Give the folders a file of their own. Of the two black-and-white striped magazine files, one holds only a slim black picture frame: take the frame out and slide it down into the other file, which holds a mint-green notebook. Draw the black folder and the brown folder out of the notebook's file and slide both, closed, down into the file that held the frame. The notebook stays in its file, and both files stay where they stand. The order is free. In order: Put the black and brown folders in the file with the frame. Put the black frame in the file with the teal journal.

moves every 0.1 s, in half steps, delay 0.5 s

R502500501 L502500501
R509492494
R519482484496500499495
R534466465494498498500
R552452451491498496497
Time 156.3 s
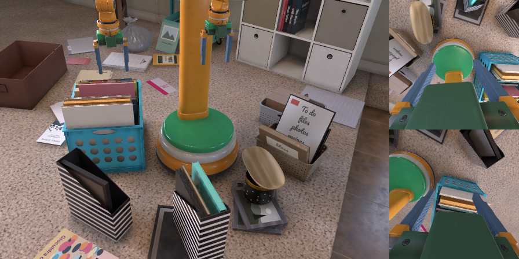C537 R433641517500600501404500471080e437557561 L523630521501600501404501472080e555573559

R563442437489498495500
R570436432488498496496
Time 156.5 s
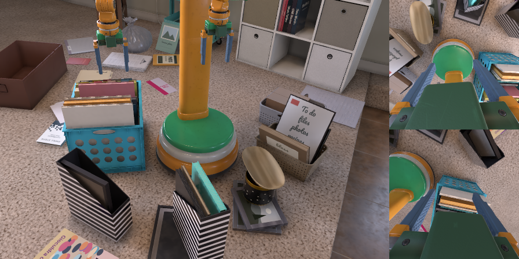C537 R434641517500600501404500471080e437557561 L523630521501600501404501472080e555573559

R571434430488498496500
R573432427487498494496
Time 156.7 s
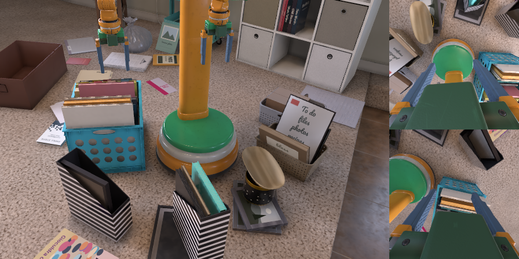C537 R436639515500600499404500471075e437557561 L523630521501600501404501472080e555573559

R575432428486498492500
R574434429486498492497
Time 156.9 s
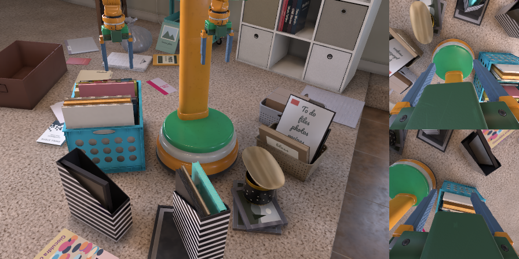C537 R441633508501600496404500470072e437557559 L523630521501600501404501472080e555573559

R574434429487498494500
R572432428487498494496
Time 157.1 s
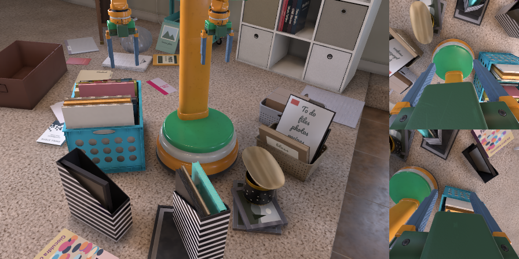C537 R448627501502600492405499470068e437558556 L523630521501600501404501472080e555573559

R573430427486496492500
R574432429486496492497
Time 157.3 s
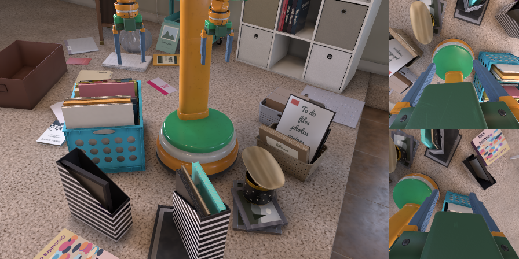C537 R457618491504599486405500469064e438560547 L523630521501600501404501472080e555573559

R576430429486498492500e536484418
R576430429486498492496e528466415
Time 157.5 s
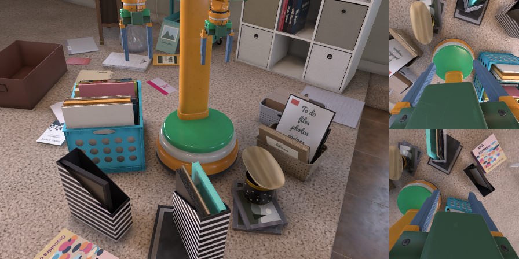C537 R464611484505598482405500469061e440561540 L523630521501600501404501472080e555573559

R571432430487498494500e533464421
R571432430487498494497e549470429
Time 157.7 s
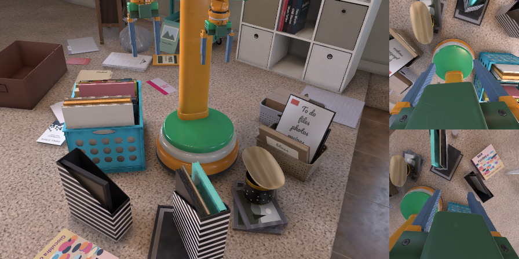C537 R471604476507597478405500468057e443562531 L523631521501600501404501472080e555573559

R570434432486496492500
R567436435486496492500
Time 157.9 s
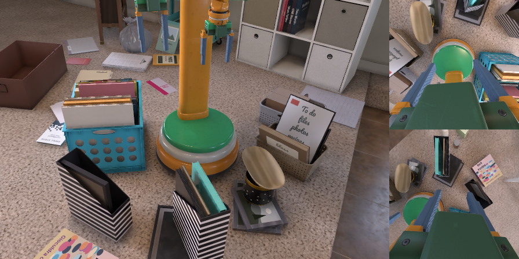C537 R479597468509596474406500467054e447560522 L523630521501600501404501472080e555573559

R555448448487498494500
R541460463
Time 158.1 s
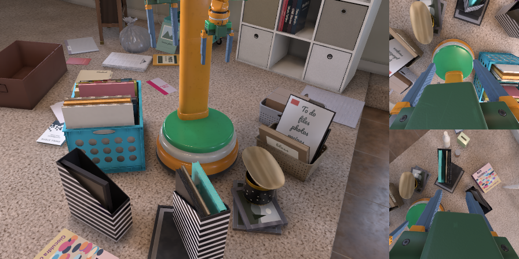C537 R484592463510595471406499467050e448558518 L523631521501600501404501472080e555573559

R524476480494500498500
hold
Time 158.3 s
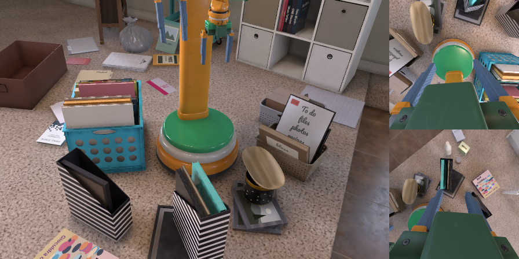C537 R493584453512593466406500466047e456553506 L523631521501600501404501472080e555573559

hold
hold
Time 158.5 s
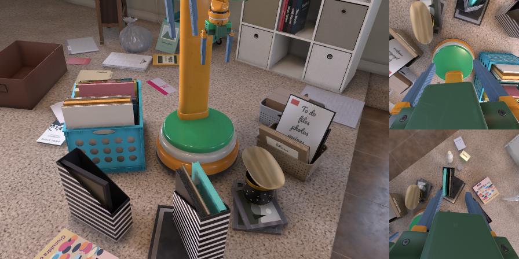C537 R499578447514592463406500465047e462550502 L523631521501600501404501472080e555573559

R502498501
hold
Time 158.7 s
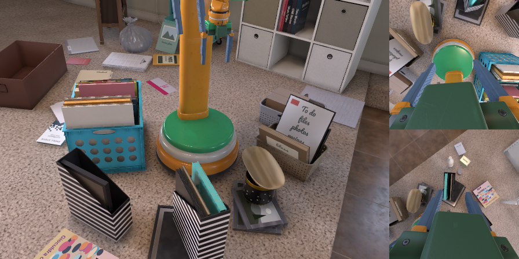C537 R501576445514591462406500465047e464548500 L523631521501600501404501472080e555573559

hold
R502506504 L500506503
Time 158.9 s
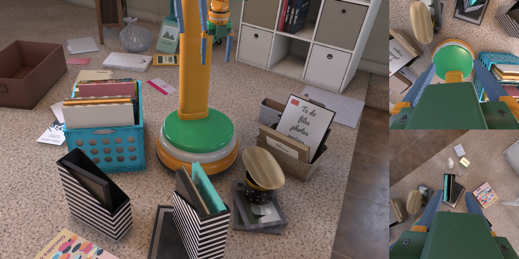C537 R501575445514591461406500465047e464548500 L523630521501600501404501472080e555573559

R500514503e499516502 L500516503e500514500
R502524501e500528500 L502526501e500526497
R502534501e501538498 L500534500e500538497
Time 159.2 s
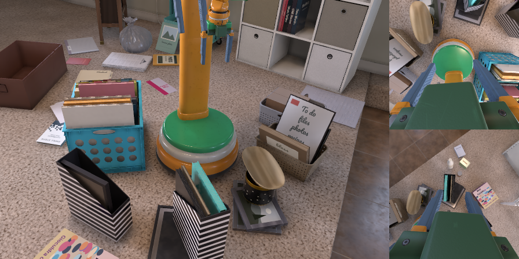C537 R501575444514591461406500465047e464548500 L523630521501600501404501472080e555573559

R502542501e500544500 L500542500e498542499
R500552503e498550503 L500552503e500546500
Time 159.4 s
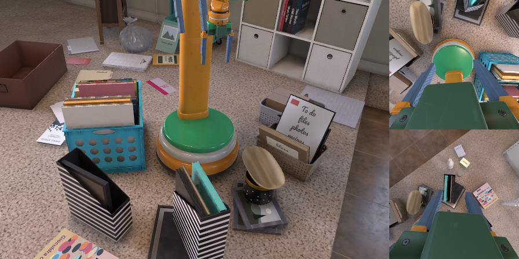C537 R501575444515591461406500465047e464548500 L523631521501600501404501472080e555573559

R500554503e497550505 L500556503e500544500
R500550503e498548503 L502550501e500544500
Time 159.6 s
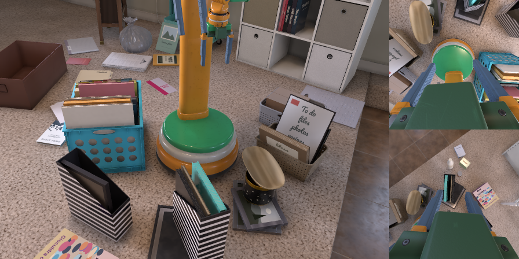C537 R501578445515591461406500465047e464551500 L523634521501600501404501472080e555576559

R500544503e500544500 L502542501e500544500
R500540503e500544500 L502542501e501544498
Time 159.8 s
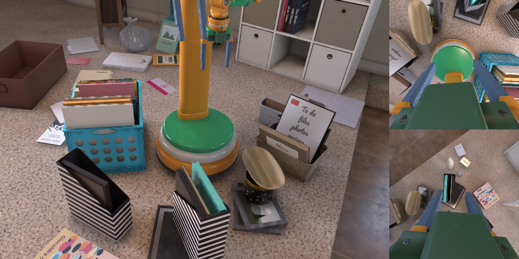C537 R501583444515591461406500465047e464556500 L523638520501600501404501472080e555580559

R500542503e500544500 L500546503e501544498
R502540501e500542500 L499542502e501542498
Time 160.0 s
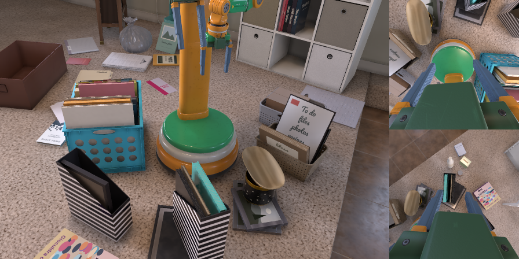C537 R501589444515591461406500465047e464561501 L523644521501600501404501472080e555585559

R502542501e500544500 L500542503e500542500
R502542504e500544500 L502540501e500544500
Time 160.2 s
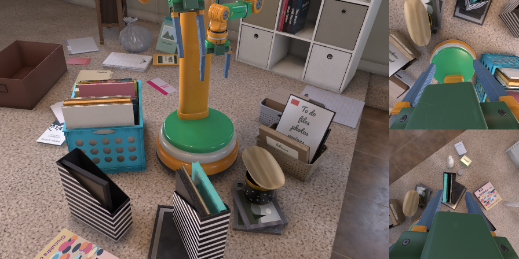C537 R501592444515591461406500465047e464563501 L523647521501600501404501472080e555587559

R500542503e500544500 L502542501e500544500
R500544503e500544500 L500544500e498542499
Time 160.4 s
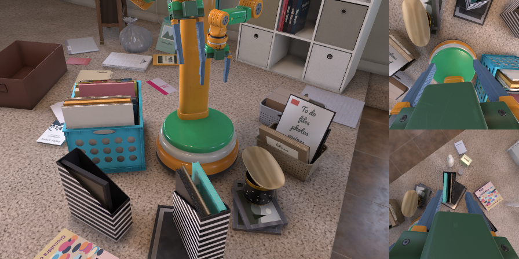C537 R501597445515591461406500465047e464568501 L523652521501600501404501472080e555592559

R502542501e500544500 L500544500e498542499
R502540501e500544500 L500542503e501542498
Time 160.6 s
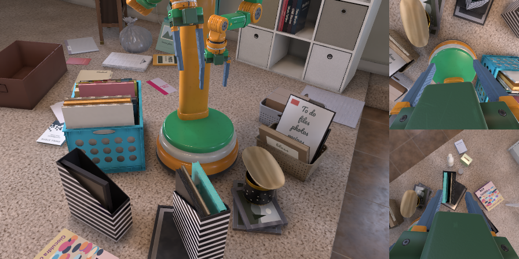C537 R501602444515591461406500465047e464574501 L523658521501600501404501472080e555599559

R500540503e500544500 L500542503e501544498
R500546503e499546502 L502546501e500544500
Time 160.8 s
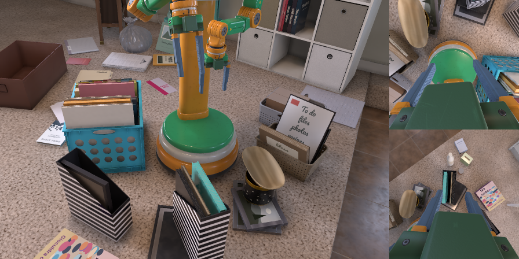C537 R501607445515591461406500465047e464579501 L523662521501600501404501472080e555603559

R500544503e500544500 L500544500e498544499
R502542501e500544500 L500542500e500542500
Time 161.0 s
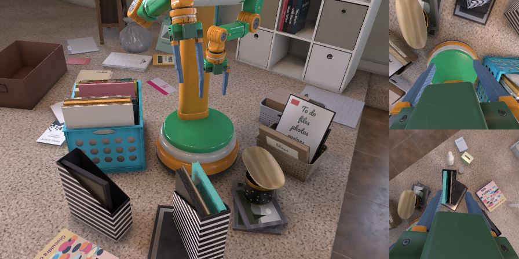C537 R501612445515591461406500465047e464584501 L523667521501600501404501472080e555608559

R502542501e500544500 L500542503e501544498
R502540501e500544500 L500542503e500544500
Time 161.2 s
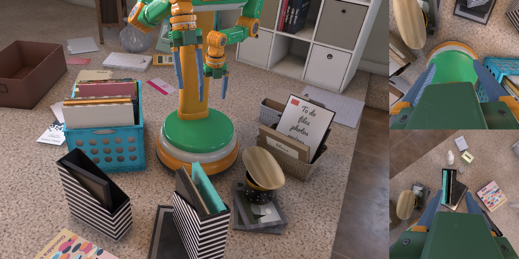C537 R501616445515591461406500465047e464588501 L523671521501600501404501472080e555612559

R500540503e500544500 L502540501e500544500
R500536503e501542498 L500538500e501544498
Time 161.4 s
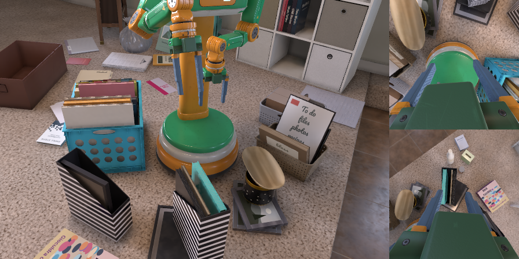C537 R501621445515591461406500465047e464593501 L523676521501600501404501472080e555617559

R500530503e502536497 L500530500e501542498
R502518501e501524498 L500518500e500528500
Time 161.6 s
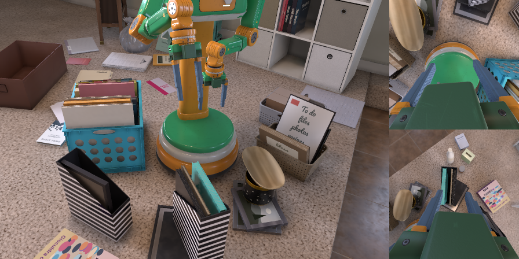C537 R502625445515591461406500465047e464597501 L523680521501600501404501472080e555621559

L502508501
L500504503
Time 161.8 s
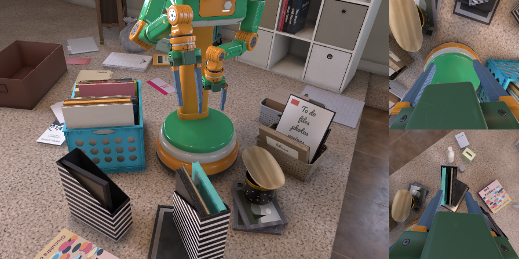C537 R502630445515591461406500465047e464602501 L523685521501600501404501472080e555626559

hold
hold
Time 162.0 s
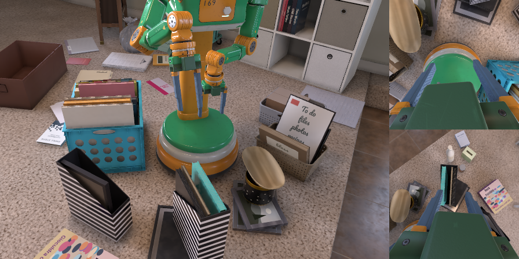C537 R501633445514591461406500465047e464606500 L523688521501600501404501472080e555631559

hold
R500502503 L502502501
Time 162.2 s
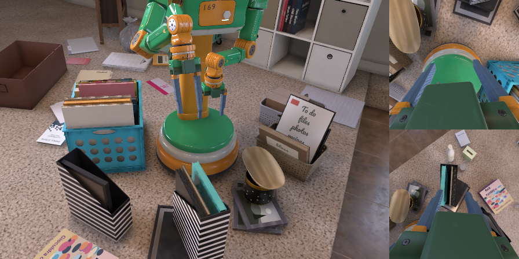C537 R502634445515591461406500465047e464607500 L523689520501600501404501472080e555632559

R500508503e499510502 L502508501e501508498
R500518500e500520500 L502518501e501520498
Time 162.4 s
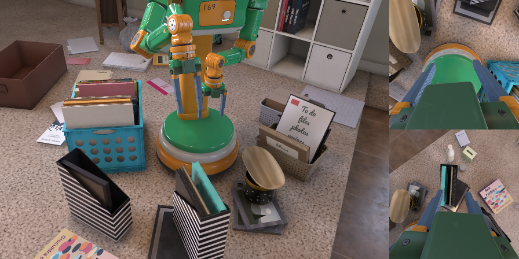C537 R502634445515591461406500465047e464607500 L523689521501600501404501472080e555632559

R500528500e500530500 L500528500e500530500
R502536501e500538500 L500538500e498538499
R500546503e499546502 L499548502e500544500
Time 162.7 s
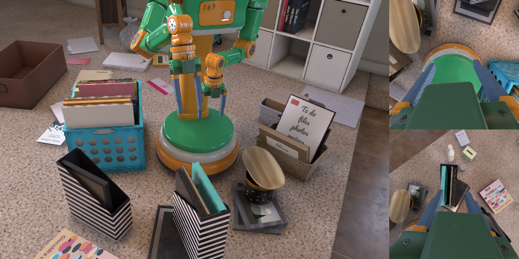C537 R502634445515591461406500465047e464607500 L523689521501600501404501472080e555632559

R500554503e498550503 L500554503e500546500
R502554501e498550503 L502554501e500544500
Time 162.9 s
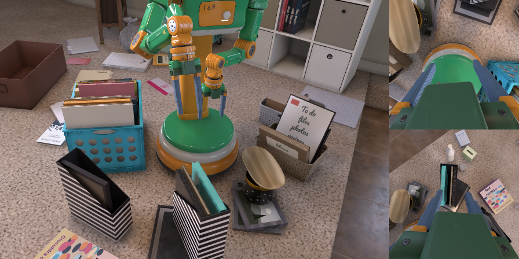C537 R501635445515591461406500465047e464607500 L523690521501600501404501472080e555632559

R502548501e499546502 L500548500e500544500
R500544503e500546500 L500544500e500544500
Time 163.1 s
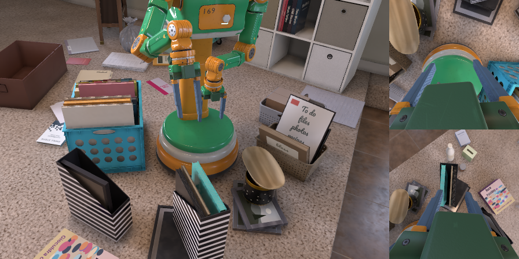C537 R501640445515591461406500465047e464613500 L523695521501600501404501472080e555637559

R500542503e500546500 L500542500e500544500
R500544503e500546500 L502544501e500544500
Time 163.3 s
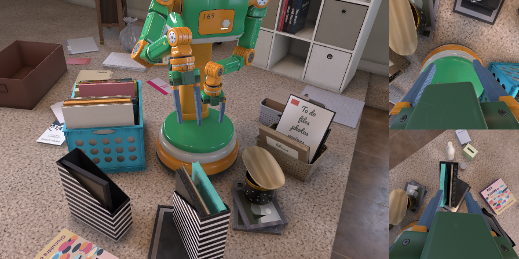C537 R501645445515591461406500465047e464618500 L523701521501600501404501472080e555642559

R500542500e500544500 L502542501e501544498
R500542500e500544500 L502544501e501544498
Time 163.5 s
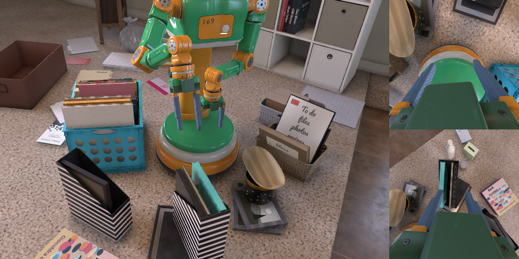C537 R502650444515591461406500465047e464620501 L523705521501600501404501472080e555645559

R502544501e500546500 L499546502e500544500
R500546503e499546502 L499546502e500544500
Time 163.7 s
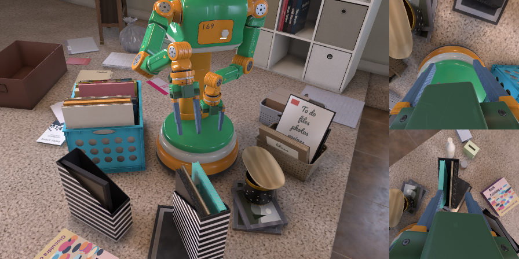C537 R502655445515591461406500465047e464627501 L523710521501600501404501472080e555652559

R500542503e500544500 L500542500e500544500
R502542501e500544500 L500542500e500544500
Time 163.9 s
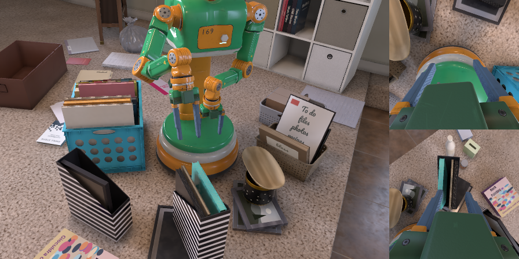C537 R501660445515591461406500465047e464632501 L523715521501600501404501472080e555656559

R502542501e500544500 L500544500e500544500
R500542500e500544500 L502544501e500544500
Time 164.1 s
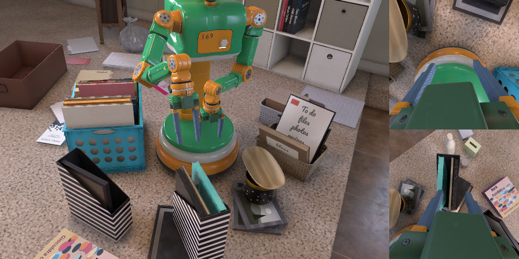C537 R501663444515591461406500465047e464634501 L523718521501600501404501472080e555658559

R499544502e499546502 L502546501e500544500
R500542503e500544500 L500542500e500542500
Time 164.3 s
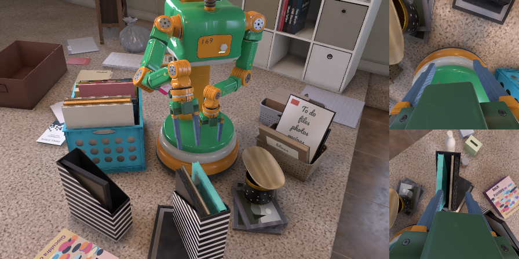C537 R501669445515591461406500465047e464641501 L523724521501600501404501472080e555665559

R500540503e500544500 L499540502e501542498
R502540501e500544500 L500542500e501544498
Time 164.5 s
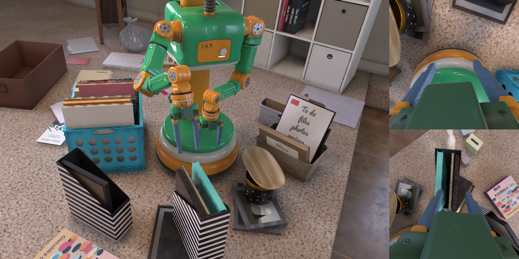C537 R502673445515591461406500465047e464643501 L523728521501600501404501472080e555668559

R500544500e500544500 L502544501e500544500
R500542500e500544500 L500542500e500544500
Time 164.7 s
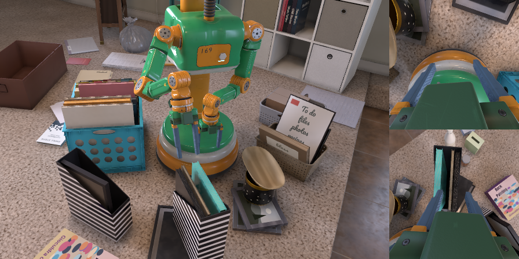C537 R501677445515591461406500465047e464648501 L523732521501600501404501472080e555672559

R500534500e501540498 L500534500e500544500
R502524501e502532497 L500526500e500536500
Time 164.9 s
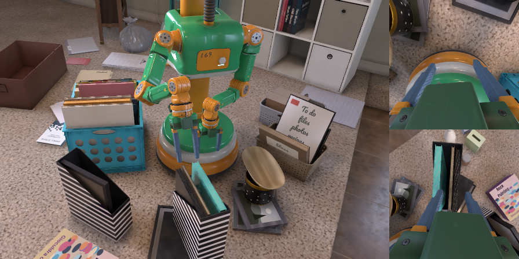C537 R501683445515591461406500465047e464655501 L523738521501600501404501472080e555679559

R502512501e501518498 L500514500e500520500
hold
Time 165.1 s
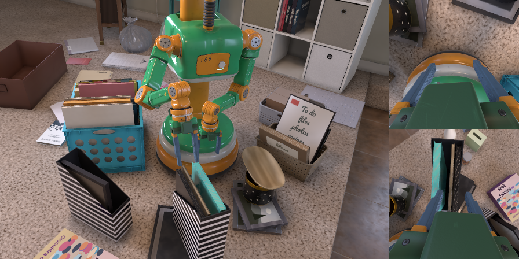C537 R502687445515591461406500465047e464659501 L523742521501600501404501472080e555684559

hold
hold
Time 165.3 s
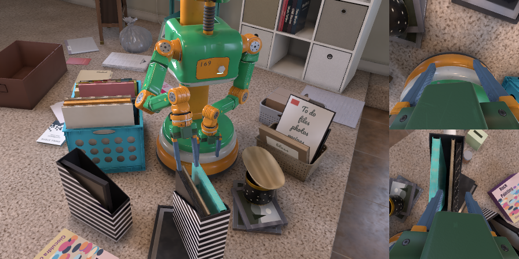C537 R501691445515591461406500465047e464664500 L523746521501600501404501472080e555688559

hold
R502514497500496500500
